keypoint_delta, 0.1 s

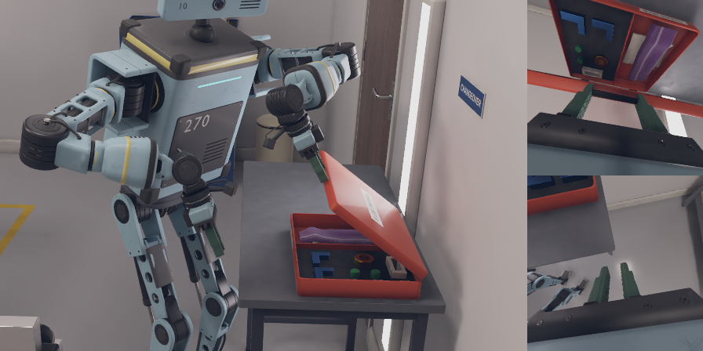R -73 761 1474, 39 92 -8, 2 -10 -100, 20. L 172 633 1670, 49 87 1, -1 0 100, 70. Base. Camera 887, 1 36 93, 100 -4 0

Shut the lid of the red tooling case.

R500500500 L476542499483508495483510507 B500500500
